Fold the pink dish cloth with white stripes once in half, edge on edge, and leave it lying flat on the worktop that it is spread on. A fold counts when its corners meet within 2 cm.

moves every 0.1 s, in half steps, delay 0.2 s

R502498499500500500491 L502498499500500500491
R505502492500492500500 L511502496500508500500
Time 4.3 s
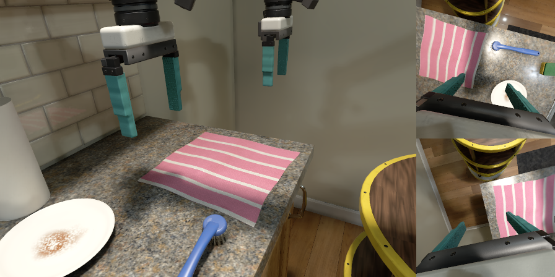C526 R540551430500600500450500413110e619456400 L472546357500600500450500413110e550465317

R508508482500482500471 L527508492500520500471
R513518467500466500500 L548516486500538500500
R519528453500448500460 L568528481500556500475
R522540445500434500465 L581540476500568500500
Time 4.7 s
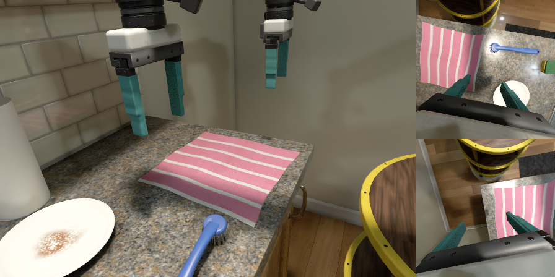C526 R541552427500600500459500409103e619455400 L476547356500600500441500419081e552463316

R523548440501426502460 L589550476500578500467
R522558443501424502470 L587560476500582500500
R521564447500422500500 L582568478500582500500
R518570455500422500500 L572578482500582500500
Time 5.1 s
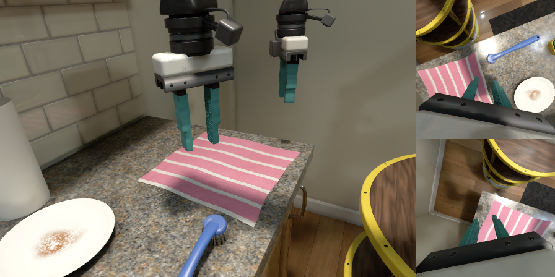C526 R544560417500600500503500400036e622454398 L491556352500600500411500455036e563458309

R515572465500424500500 L564584483500582500500
R512568474500432500500 L549580484500574500500
R508558480500442500500 L534572489500564500500
R506544487500456500500 L523556494500548500500
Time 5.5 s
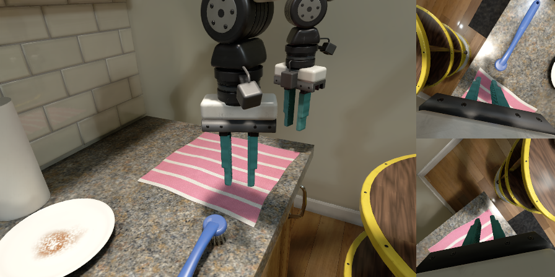C526 R548578406500600501564500423027e618455399 L509576347500600500403500523027e567456305

R505528492498470501500 L514536497500530500500
R505514496498484501500 L508518499500516500500
hold
R502500499
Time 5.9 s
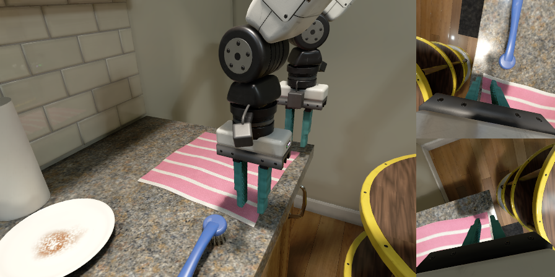C526 R549587404500600500584500445027e613457402 L513587346500600500415500553027e563458306

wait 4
R504498500
L504498499
R502498499
hold
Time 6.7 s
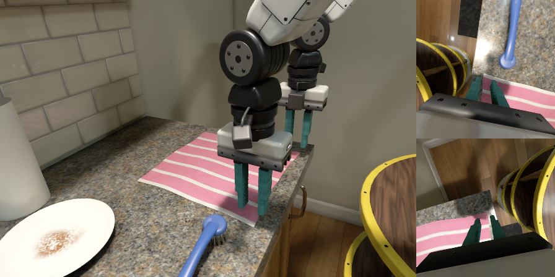C526 R549587404500600500584500446027e613458402 L513587346500600500416500554027e563458306

hold
R495514504503498501500 L492514503
R488528509 L488528507500502500500
R491534505 L491534505
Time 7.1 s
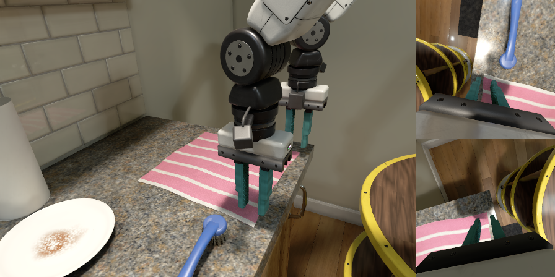C526 R549587404500600500584500446027e613458402 L513587346500600500416500554027e563458306

R498532501 L499532503
R502518499 L504518499
hold
L502502499500500500497
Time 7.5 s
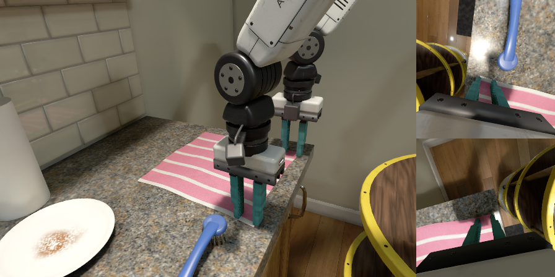C526 R547594405500600501585501447027e607460404 L511594347500600500416500554027e556461308

L502502499500500500490
L502502499500500500490
hold
L502502499500500500509
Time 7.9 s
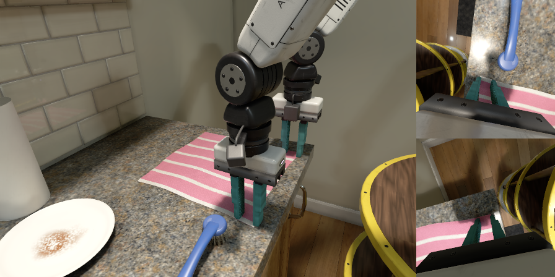C526 R547594405500600501585501447027e606460404 L511594347500600500416500554018e556461308

hold
hold
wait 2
R499504503500500500490 L498504501500500500490
R495504504500500500490 L495504504500500500490
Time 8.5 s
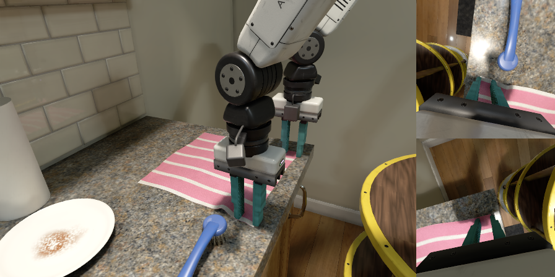C526 R547594405500600501585501447027e606460404 L511594347500600500416500554026e556461308

R493504505500500500490 L493504505500500500490
R494504507500500500490 L493504505
R494504507501500502492 L495504504
R495504504501500502492 L497504503500500500492
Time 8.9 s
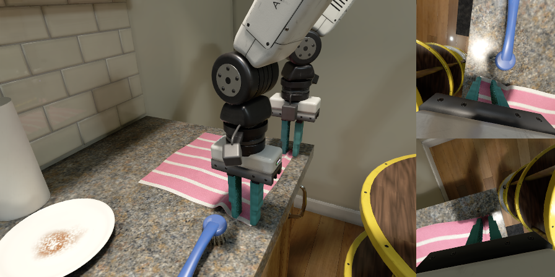C526 R546594405500600500585500447017e605461405 L510594348500600500416500554018e555461309

R499504503500500500492 L497504503500500500492
L499504503500500500492
R502504499500500500495
L502504499
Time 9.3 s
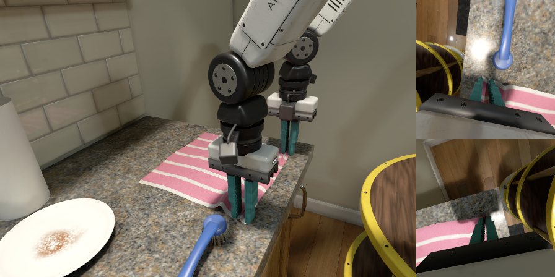C526 R545594406500600500585500447008e605461405 L509594349500600500416500554016e554462309

L504504499500500500495
hold
hold
hold
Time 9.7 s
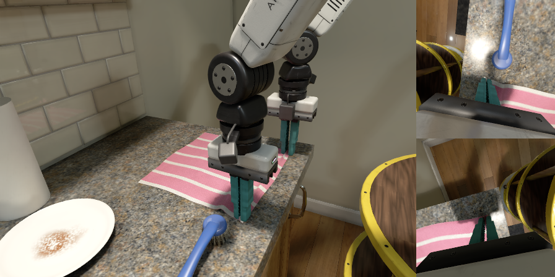C526 R545594406500600500585501447002e605461405 L508594349500600500416500554002e554462309

hold
R495476504 L495476504
R485446510 L485448510
R471424519 L471428519
R461418527 L463422527
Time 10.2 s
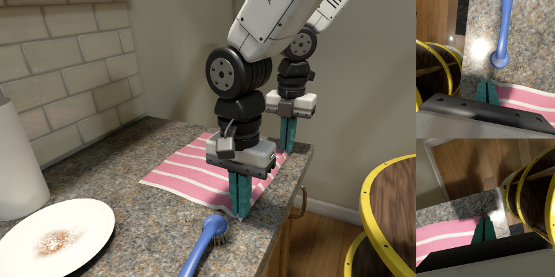C526 R544591407500600500585500447002e606461405 L507591349500600500416500554002e555461309

R455428529 L459432528
R460446525 L462450525
R478470515 L478472515
L495490504
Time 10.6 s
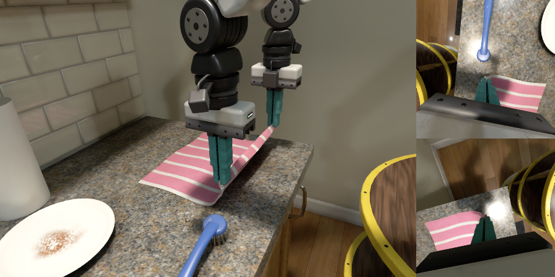C526 R535575413500600500585500447002e610459404 L499576355500600500416500554002e558460309

hold
hold
R483486513500502500500 L485488510
R460474525 L465478521502498499500
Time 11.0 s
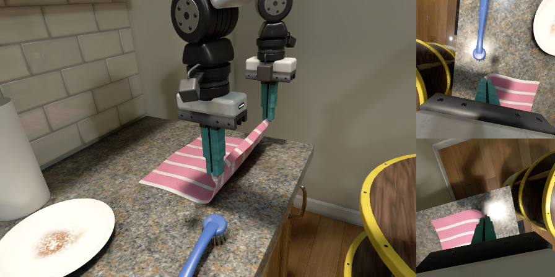C526 R533572414500600500585500447002e609460405 L497574356500600500416500554002e557461309

R436478541 L443484536
R418490554 L427494546
R411512559 L421514551
R414532555 L424532547
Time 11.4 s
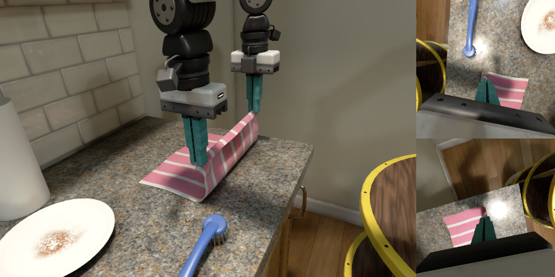C526 R522568421500600500584500446002e603463407 L487570362501600501416500554002e551463312

R423550550 L431548543
R431564545 L436556541
R444568538 L449560534
R458566530 L460556525
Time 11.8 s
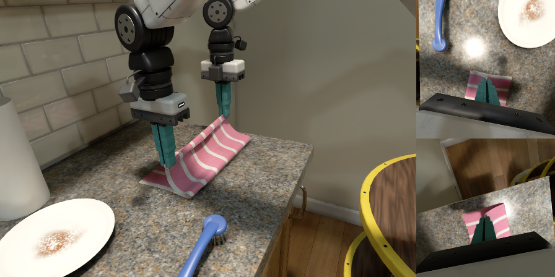C526 R503577433501600500584499446002e586476415 L470579373501600500416501554002e536476321

R473550519 L474542516
R485530510501500502538 L486526507501500502538
R493512505 L492510503
R499500503 L498500501
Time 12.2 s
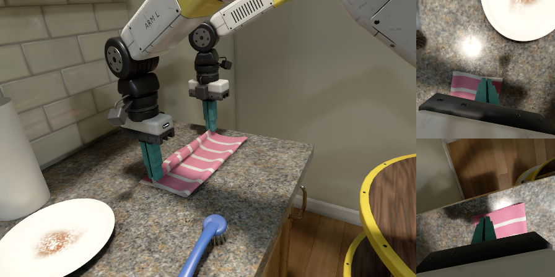C526 R494590439500600500584500446002e575489419 L462590378501600501416500554002e527487328

R501496502 L500496500
hold
hold
hold
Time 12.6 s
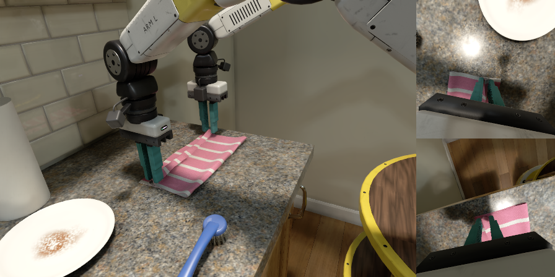C526 R493590439500600500584500446032e574490419 L461591379500600501416500554025e526488329

hold
hold
R504478499500500500525 L502476499500500500525
R504452499500500500540 L504452499500500500540
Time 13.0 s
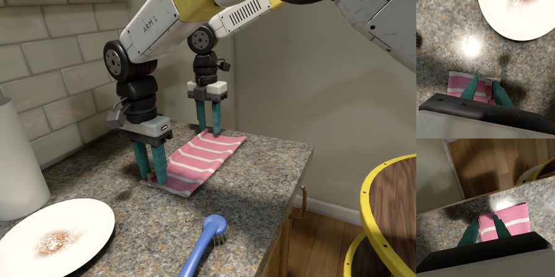C526 R493590439500600500584500446040e574490419 L461591379500600501416500554040e526488329

R508430493501500502540 L509430497501500502540
R517418487500500500540 L520418490500500500540
R538416477500500500540 L540416477500500500540
R558424466500500500530 L557426464500500500540
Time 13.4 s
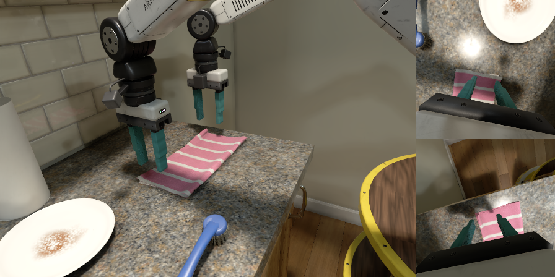C526 R494579438499600500584501446070e576486418 L462579378500600501416499554059e529484327

R568442458 L566444459
R560464461 L561464463
R536484476 L537482478
L512494491
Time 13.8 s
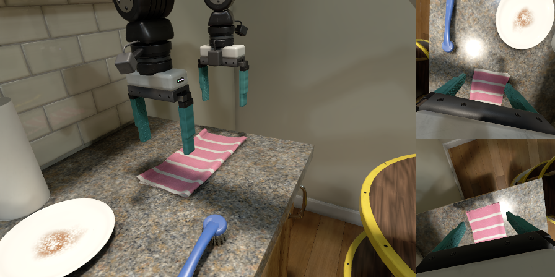C526 R506564431499600501584501446110e589473413 L474565370499600501416499554110e540472319

R502500499
L502500499
hold
hold
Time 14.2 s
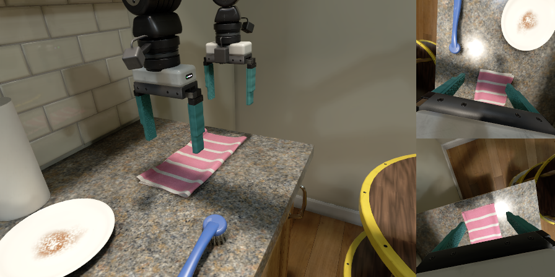C526 R509563429500600500584500446110e592470412 L477564369500600501416500554109e544469317

hold
R483520511500500500473
R466540523500500500460
R459548528500500500460
R458546526500500500460
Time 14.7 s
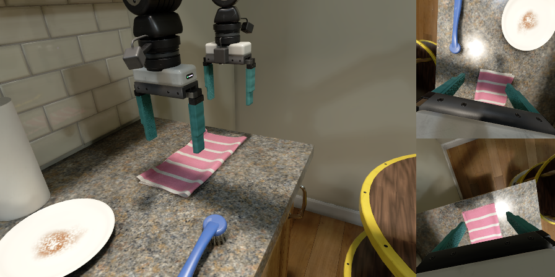C526 R507565430500600500584500446110e591472412 L477563369500600501416500554109e544469317

R460544525501500502460
R460544525501500502460
R458544526500500500460
R462544525500500500460
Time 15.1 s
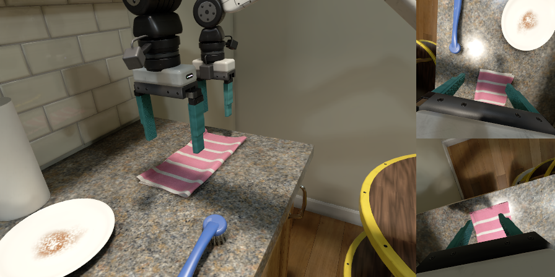C526 R498576436500600500584500446070e580482417 L477564369500600501416500554109e544469317

R480526514501500502460
R495506504503500501471
hold
hold
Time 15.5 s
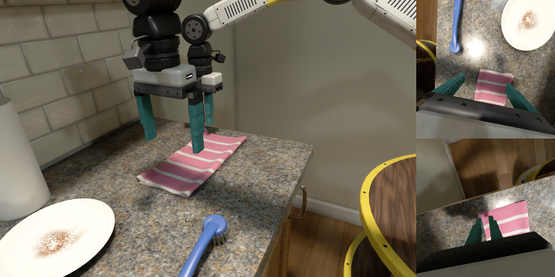C526 R490585441500600500584499446008e572492419 L477564369500600501416500554109e544469317

hold
hold
R502520499498500501500
R500540500
R495544504
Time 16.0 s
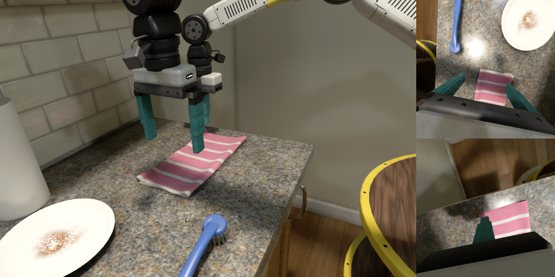C526 R490584441500600501584500446000e572492419 L477564369500600501416500554109e544469317

R491534505
R497520503
R500504500
R502480499
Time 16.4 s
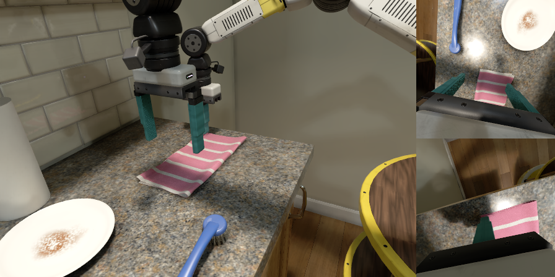C526 R488593442500600500584499446000e569496420 L477564369500600501416500554109e544469317

R504456499501500502530
R512430493
R524416485500500500540
R542416474500500500540
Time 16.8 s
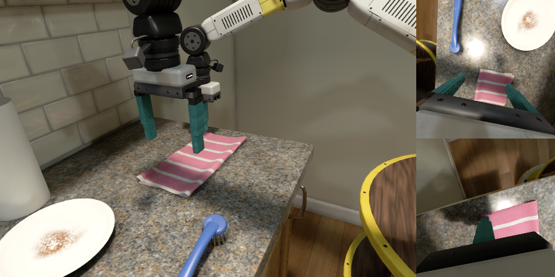C526 R488590442500600500584500446000e570495420 L477564369500600501416500554109e544469317

R559424463500500500540
R568444460499500498540
R565464461499500498540
R540482475499500498540
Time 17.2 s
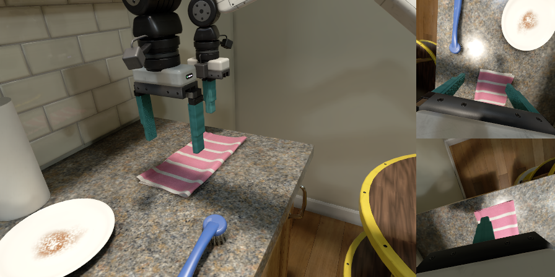C526 R497572436499600500584501446000e581481416 L477564369500600501416500554109e544469317

R514494491498500501540
R502502499498500501540
R503500501500500500535
hold
